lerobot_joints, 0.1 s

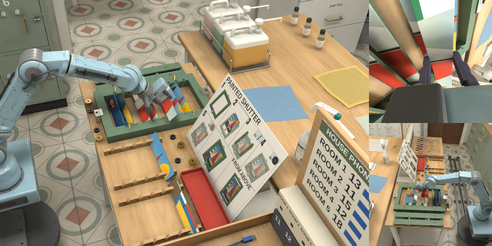R joints 4 29 -5 83 5 33 -112, 724 -72 898, 63 -2 -77, 77 -5 63, 39. Torso joints 290. Base. Camera 329 -1312 1968, 28 69 -67, 93 -36 2
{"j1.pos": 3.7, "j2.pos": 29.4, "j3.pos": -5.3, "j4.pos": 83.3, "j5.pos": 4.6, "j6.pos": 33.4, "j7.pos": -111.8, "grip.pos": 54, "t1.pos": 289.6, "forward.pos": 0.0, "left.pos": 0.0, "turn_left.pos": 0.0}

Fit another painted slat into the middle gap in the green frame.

{"j1.pos": -1.1, "j2.pos": 31.5, "j3.pos": -7.5, "j4.pos": 81.1, "j5.pos": 3.0, "j6.pos": 33.0, "j7.pos": -106.3, "grip.pos": 40, "t1.pos": 289.7, "forward.pos": 0.0, "left.pos": 0.1, "turn_left.pos": 0.0}
